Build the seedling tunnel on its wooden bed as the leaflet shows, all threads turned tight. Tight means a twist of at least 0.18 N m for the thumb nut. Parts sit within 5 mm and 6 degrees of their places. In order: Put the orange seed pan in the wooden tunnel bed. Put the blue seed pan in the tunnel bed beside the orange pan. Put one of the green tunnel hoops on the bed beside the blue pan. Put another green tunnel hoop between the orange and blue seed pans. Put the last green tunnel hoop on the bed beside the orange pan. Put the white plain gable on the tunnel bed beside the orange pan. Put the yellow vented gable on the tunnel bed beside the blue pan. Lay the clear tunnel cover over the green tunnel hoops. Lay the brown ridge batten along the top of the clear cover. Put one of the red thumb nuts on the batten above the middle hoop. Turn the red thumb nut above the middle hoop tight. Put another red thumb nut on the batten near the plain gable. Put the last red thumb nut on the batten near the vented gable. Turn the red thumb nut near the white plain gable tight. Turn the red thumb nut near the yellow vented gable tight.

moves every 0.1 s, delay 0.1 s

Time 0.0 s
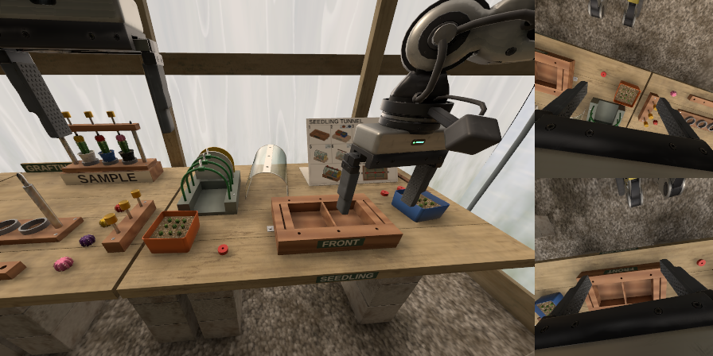C530 R546547313500600500401500483110e604487270 L454516310500600500401500484110e412476253 E490529

hold
R500498500 L500498500
R500493500e500493500 L500493500e500493500
R500486500e500485500 L500486500e500485500
R500480500e500480500 L500480500e500480500
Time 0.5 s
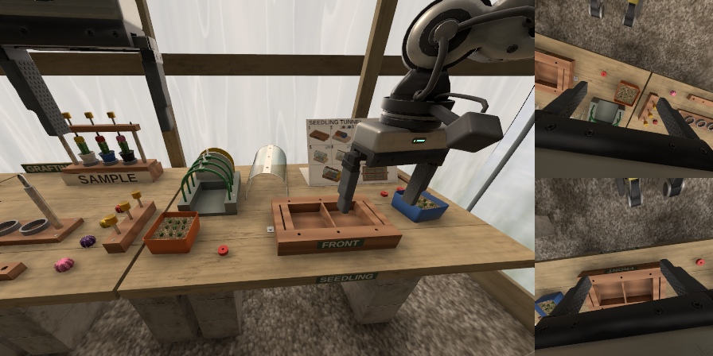C530 R546546313500600500401500483110e604487270 L454515310500600500401500484110e412476253 E490529

R500476500e500479499 L500476500e501479500
R500475500e500479499 L500476500e501479500
R500477500e500479499 L500477500e501479500
R500479500e500479500 L500479500e500480500
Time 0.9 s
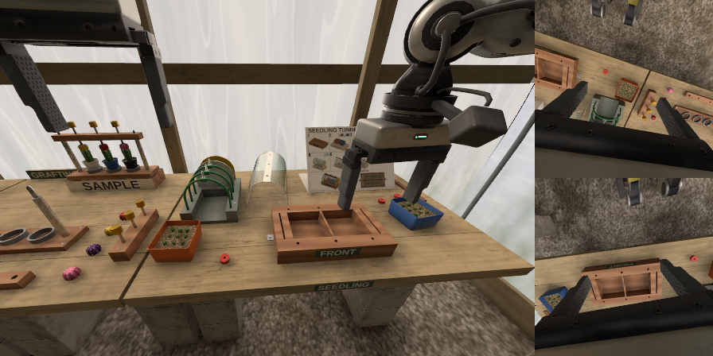C530 R546545313500600500401500483110e604488270 L454514310500600500401500484110e413477253 E490529

R500480500e500479500 L500480500e500480500
R500481500e500480500 L500481500e500480500
R500481500e500480500 L500481500e500480500
R500480500e500480500 L500480500e500480500
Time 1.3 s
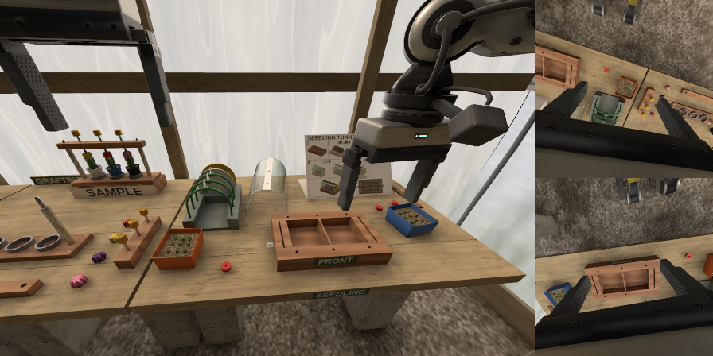C530 R546545313500600500401500483110e604487270 L454514310500600500401500484110e413476253 E490529

R500480500e500480500 L500480500e500480500
R500481500e500480501 L500481500e499480500
R500482500e500480501 L500481500e499480500
R500485500e501481501 L500484500e498480500
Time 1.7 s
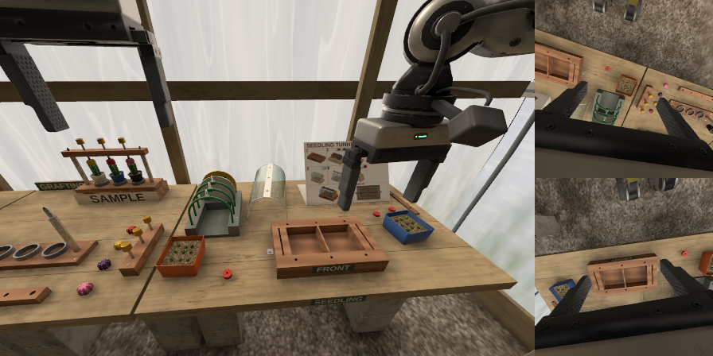C530 R546545313500600500401500483110e604488270 L454514310500600500401500484110e413477253 E490529

R500490500e501486501 L500491500e498485500
L500497500
hold
hold
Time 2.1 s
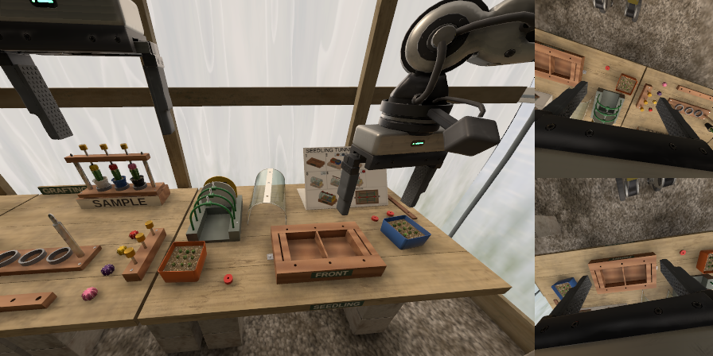C530 R546547313500600500401500483110e604487271 L454516310500600500401500484110e412476253 E490529

hold
hold
L500506503
L499514506
L497527511500501501500
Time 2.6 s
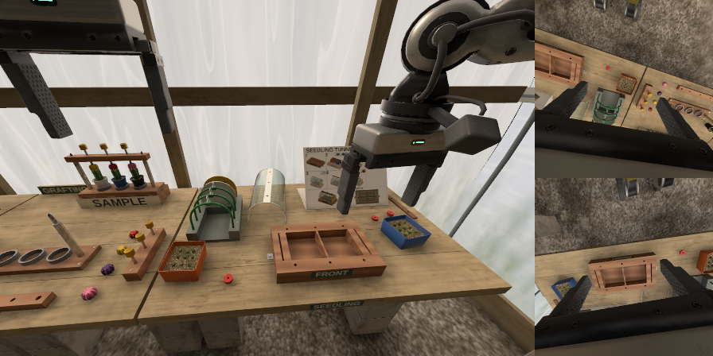C530 R546547313500600500401500483110e604487271 L454516310500600500401500484110e412477254 E490529

L497538515500502501500e495509512
L497545518500502500500e496511515
L496547519500502500460e494516519
L496548519500502501460
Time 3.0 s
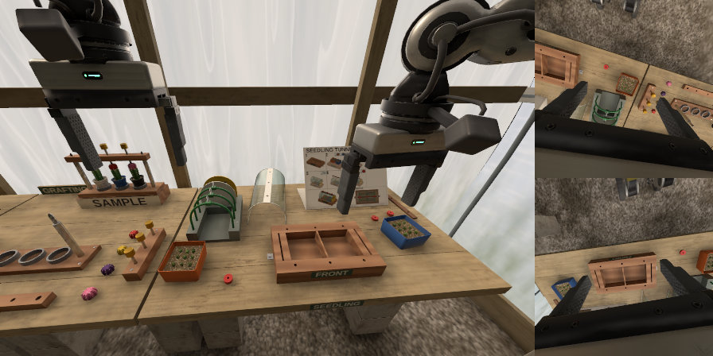C530 R546547313500600500401500483110e604487270 L453532316499600500401499486110e410480259 E490529

L496549519500502501460
L497549519500502501460
L497548519500502501460e496524523
L496548519501503500487
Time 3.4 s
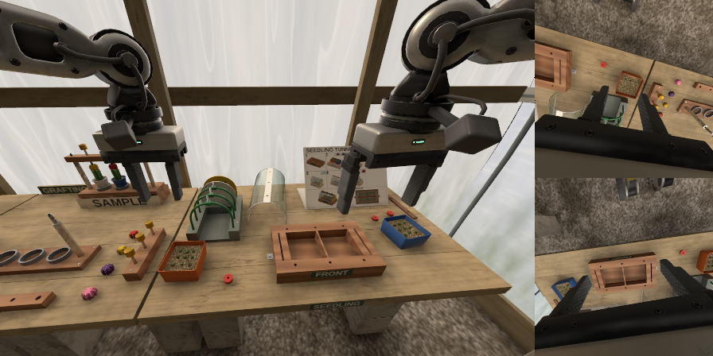C530 R546547313500600500401500483110e604487270 L451553325497600499401497489033e409489268 E490529

L496548520501502500500
L496548520500502501500e502528522
L497548519500502501500e501533522
L497548519501502501500e503531520
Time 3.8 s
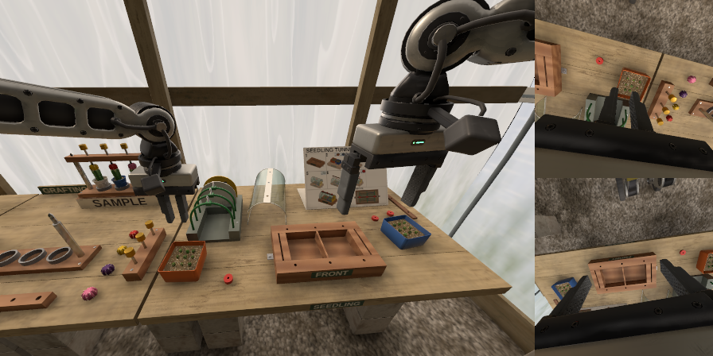C530 R546547313500600500401500483110e604487271 L449574333497600499400496492020e408501279 E490529

L496548519501502501500e507528518
L496548519500502501500
L496548519500502501500e507537516
L497546518501502500500
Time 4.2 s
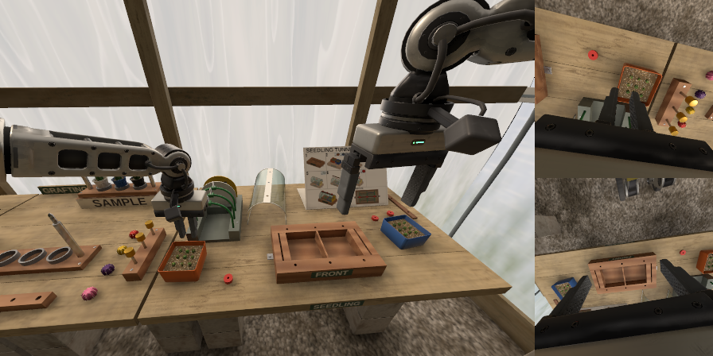C530 R546547313500600500401500483110e604487271 L448596341495600499400495495020e411514287 E490529

L497542516501502500500
L498530513
L498518508500501501500
L499508504
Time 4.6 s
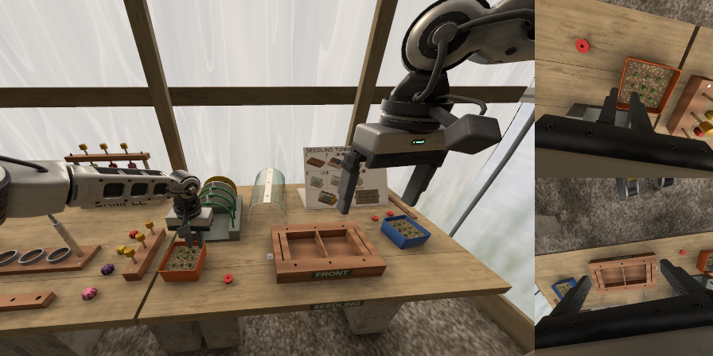C530 R546547313500600500401500483110e604487270 L447614349495600499400495498020e416530293 E490529

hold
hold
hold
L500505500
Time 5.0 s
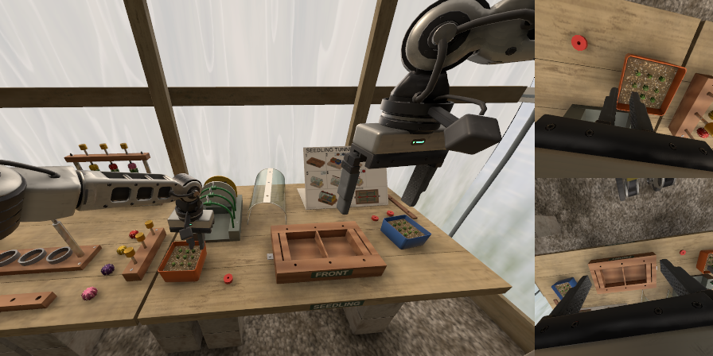C530 R546547313500600500401500483110e604487270 L446615349494600500400494499020e416530293 E490529

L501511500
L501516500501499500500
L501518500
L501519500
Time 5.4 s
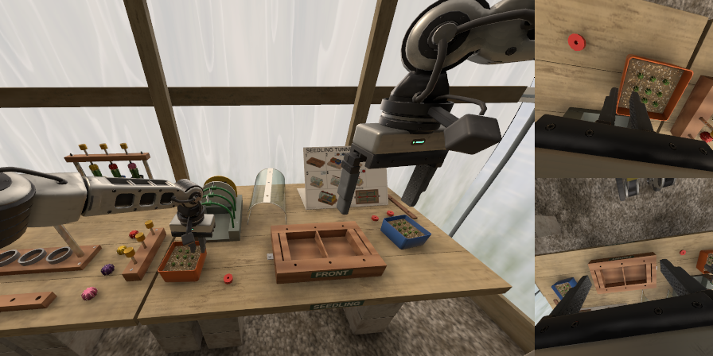C530 R546547313500600500401500483110e604487270 L446621349494600500400494498020e417532294 E490529

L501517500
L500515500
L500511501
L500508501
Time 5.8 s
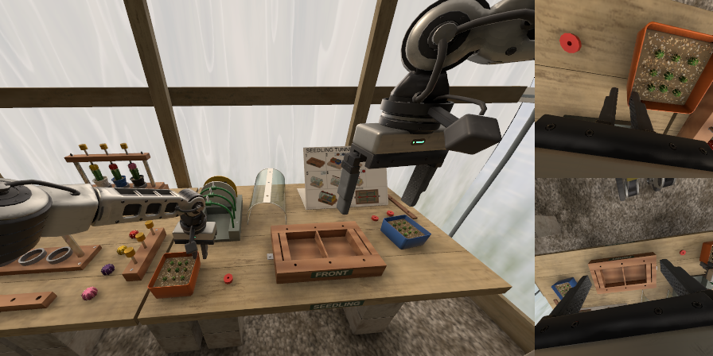C530 R546547313500600500401500483110e604487271 L447628349494600500400494497020e419538295 E490529

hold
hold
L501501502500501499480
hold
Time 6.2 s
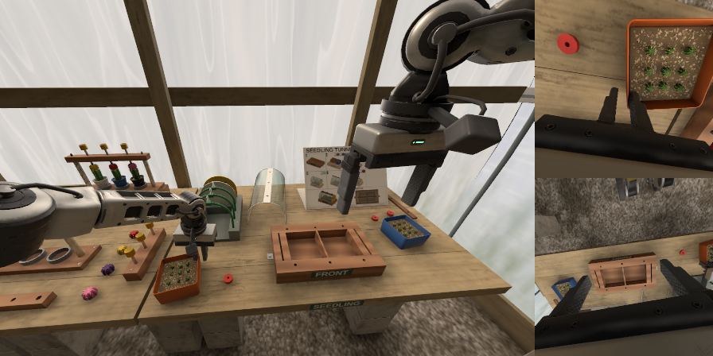C530 R546547313500600500401500483110e604487271 L447629349494600500400494497020e419538295 E490529

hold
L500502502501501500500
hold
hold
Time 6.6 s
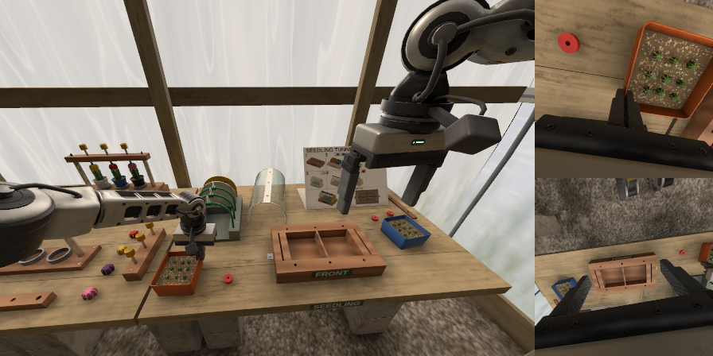C530 R546547313500600500401500483110e604487271 L447628349495600500400495497003e418538294 E490529

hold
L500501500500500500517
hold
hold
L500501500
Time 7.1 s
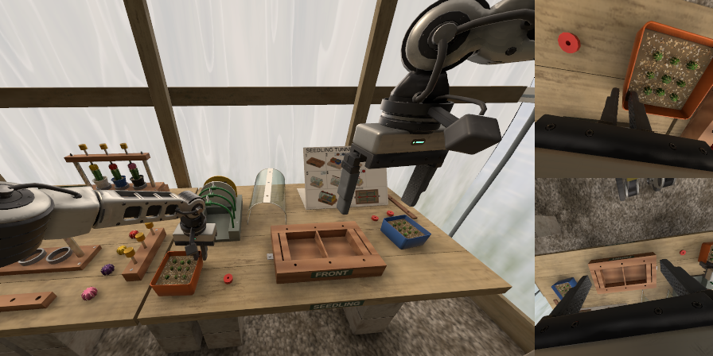C530 R546547313500600500401500483110e604487270 L447628349495600500400495497020e418538294 E490529

L500499500
L500496498
L500494493
L500495485
L501498480
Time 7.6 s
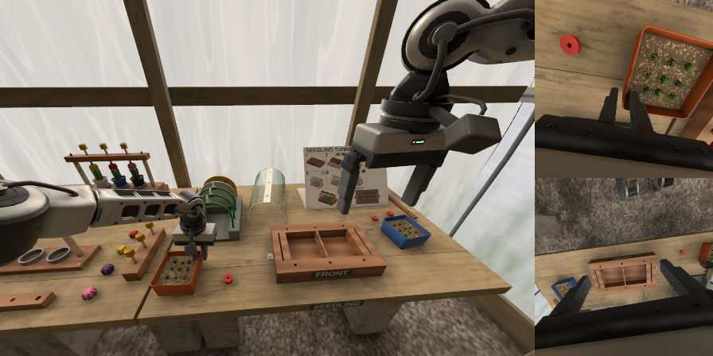C530 R546547313500600500401500483110e604487270 L447627348495600500400495498020e417537294 E490529

L501500479e486494493
L501502483e486502493
L500505490e491508496
L500506496
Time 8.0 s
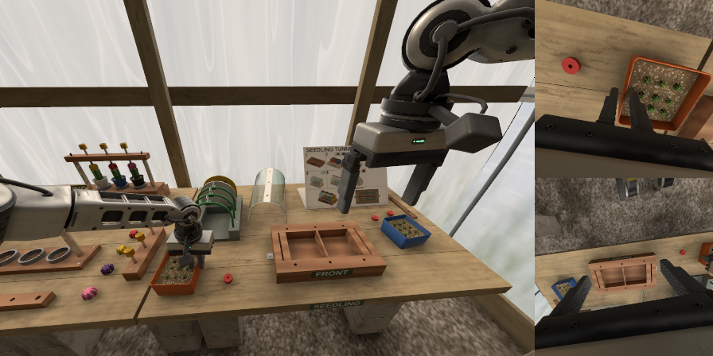C530 R546547313500600500401500483110e604487270 L447627340495600501400495498020e411535291 E490529

hold
hold
L500500500500500500480
hold
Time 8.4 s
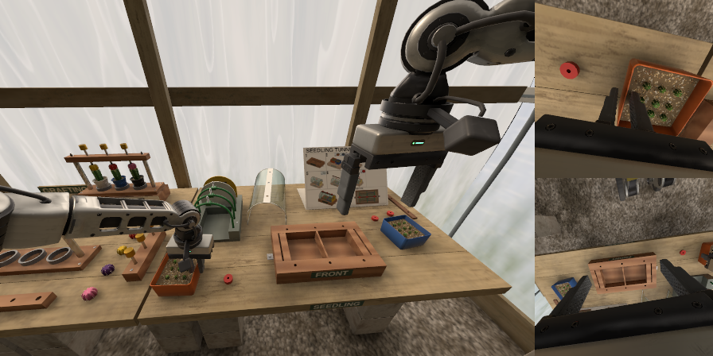C530 R546547313500600500401500483110e604487271 L447629339495600500400495497020e411537291 E490529

hold
hold
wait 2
L500493500
L501485500
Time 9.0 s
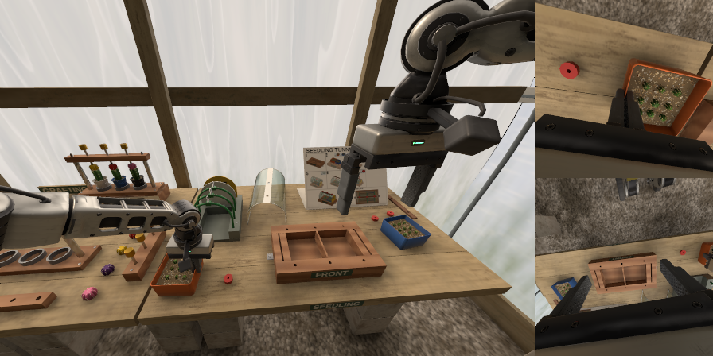C530 R546547313500600500401500483110e604487271 L447629339495600500400495497003e411537291 E490529

L503478500501498500500
L508475497500496501500
L520477493500491501500
L534480489500487501500
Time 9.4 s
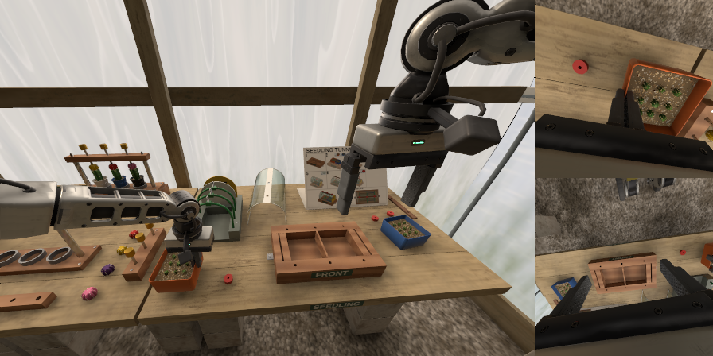C530 R546547313500600500401500483110e604487270 L452619337495600500401495490003e410531290 E490529

L543483485500483501500
L546485484500481500500
L545487484499481500500e526490509
L542489485499483500500e528491509
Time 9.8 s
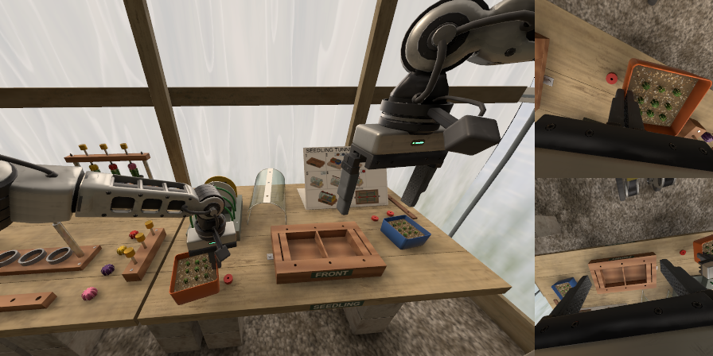C530 R546547313500600500401500483110e604487270 L468613331495600499406495467003e417527293 E490529

L533492489500487501500
L521494493500491501500
L510497496
hold
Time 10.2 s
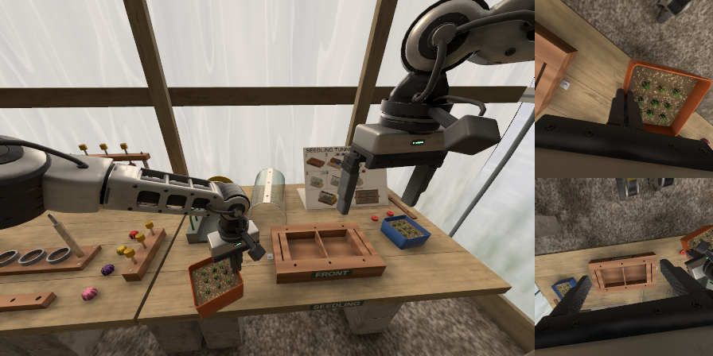C530 R546547313500600500401500483110e604487270 L481610327495600498413495451003e426525296 E490529

hold
hold
B500500498
B500500490
B500500480
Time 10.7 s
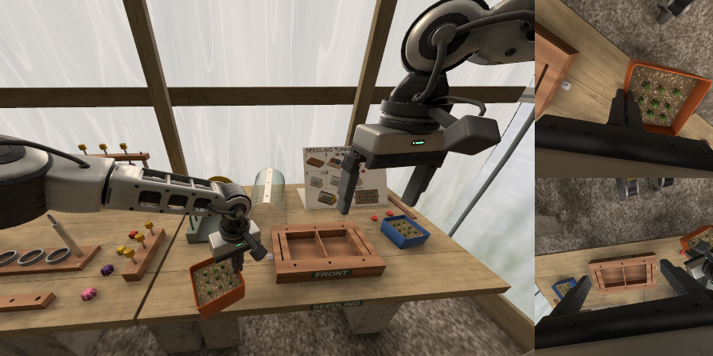C530 R546547313500600500401500483110e604487271 L481610327496600498413495451003e427525296 E490529

B500500469
R501500499 L501499500 B501500459
R501500499 B501500450
B501500442
